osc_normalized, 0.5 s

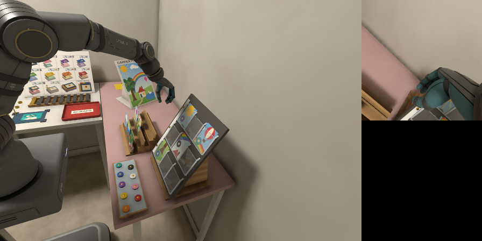R 566 165 268, -9 2 -100, 99 -6 -9, 17, tips 12 24 104, 17 54 105, 3 53 105. Base. Camera 333 -450 611, 39 73 -56, 91 -40 11

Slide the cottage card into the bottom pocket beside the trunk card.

[-0.311, 0.454, -0.459, -0.019, 0.085, 0.055, 0.58, 0.000, 0.000, 0.000, 0.000, 0.000, 0.000, 0.000, 0.000, 0.000, 0.000, 0.000, 0.000]
